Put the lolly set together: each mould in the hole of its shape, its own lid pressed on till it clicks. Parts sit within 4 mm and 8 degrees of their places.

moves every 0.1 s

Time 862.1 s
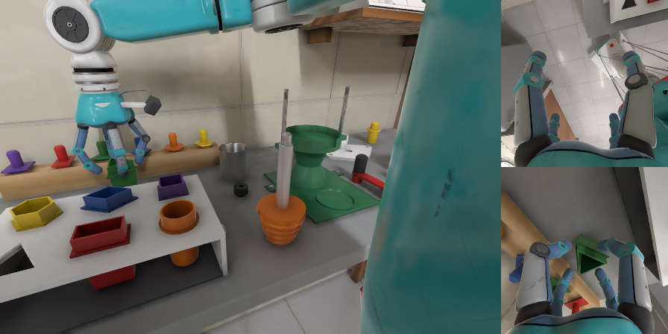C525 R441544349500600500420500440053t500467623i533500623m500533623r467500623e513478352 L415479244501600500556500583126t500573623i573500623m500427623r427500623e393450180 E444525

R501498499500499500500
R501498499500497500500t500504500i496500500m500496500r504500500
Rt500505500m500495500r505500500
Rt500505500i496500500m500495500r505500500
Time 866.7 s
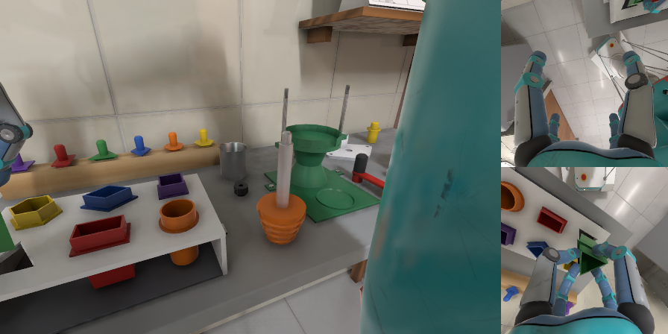C525 R444522293498600496401498484025t500483622i524500623m500521623r483500621e499467344 L415479244501600500556500583126t500573623i573500623m500427623r427500623e393450180 E444525

hold
R500508501501500501500
R500517501
R500524500
R500525500
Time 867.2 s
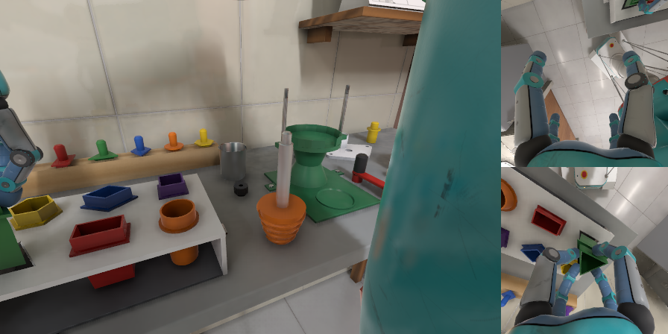C525 R444527294497600497401497484025t500483622i524500623m500521623r483500621e498470344 L415479244501600500556500583126t500573623i573500623m500427623r427500623e393450180 E444525

R501522500
R501517499
R501514499
R500512500
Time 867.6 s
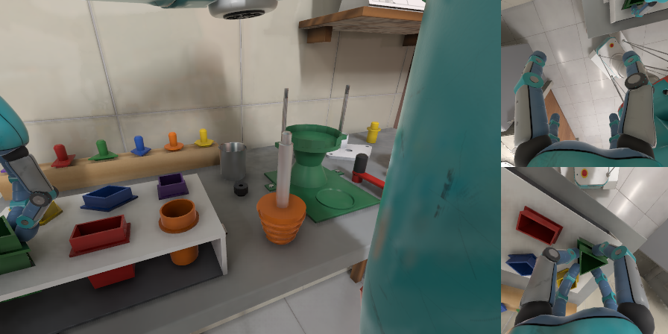C525 R444537294498600497401497484025t500483622i524500623m500521623r483500621e498475344 L415479244501600500556500583126t500573623i573500623m500427623r427500623e393450180 E444525

R500511500
R501510499
R501505499
hold
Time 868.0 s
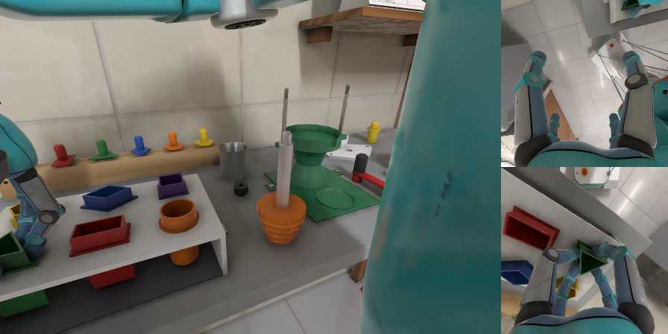C525 R444541294497600497401497484025t500483622i524500623m500521623r483500621e498478344 L415479244501600500556500583126t500573623i573500623m500427623r427500623e393450180 E444525

hold
Rt500503498i491500496m500491496r504500498
Rt500497499i497500498m500498498r497500500
Rt500490501i504500500m500506500r489500502
Rt500488501i506500500m500509500r487500502
Rt500490501i507500501m500509501r486500502
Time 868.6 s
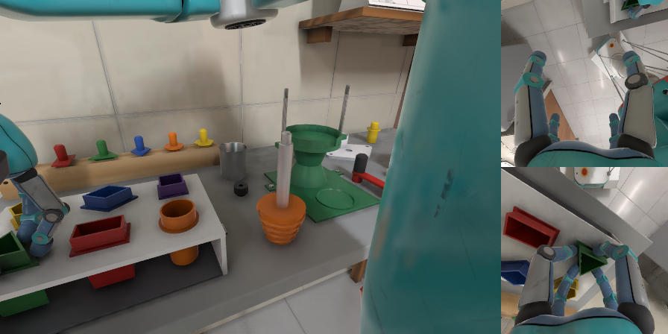C525 R444541294497600497401497484034t500477623i525500623m500524623r480500621e498478344 L415479244501600500556500583126t500573623i573500623m500427623r427500623e393450180 E444525

Rt500495500i504500500m500505500
Rm500502500r496500500
Rr499500500
R501493500t500504500i495500500m500495500r504500500
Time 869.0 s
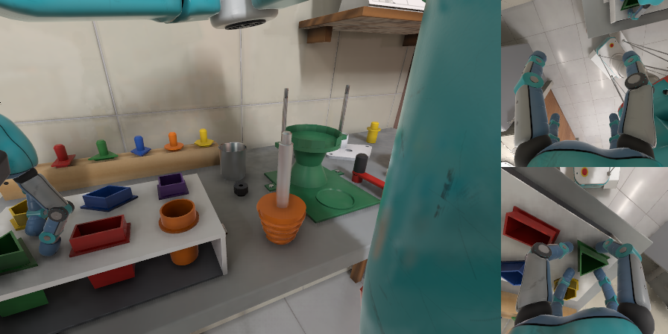C525 R444542294497600497401497484047t500469623i530500623m500530623r469500623e498478344 L415479244501600500556500583126t500573623i573500623m500427623r427500623e393450180 E444525

R501482500i496500500e500487501
R500475509501496501500t500504500i496500500r504500500
R499477525501489501500t500501500i499500500m500499500r501500500
R499483540501484500500t500504499i494500498m500494498r506500498
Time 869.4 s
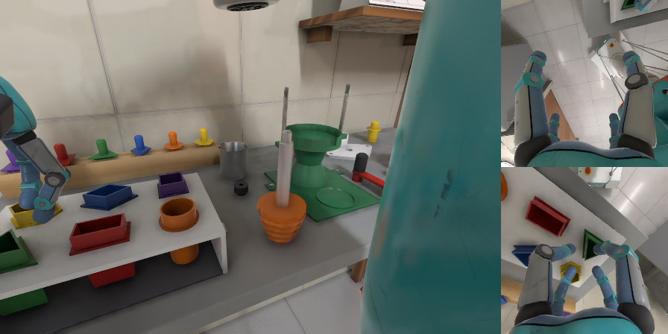C525 R444533299497600497403496477039t500474623i526500623m500526623r473500623e501472346 L415479244501600500556500583126t500573623i573500623m500427623r427500623e393450180 E444525

R499488549501482500500t500502500i498500500m500499500r503500500
R498492553501482500500t500502499i497500499m500496499r503500499
R498494554501482500500t500499501i501500501m500501501r500500501
R498495555502482500500t500502499i497500499m500497499r503500499
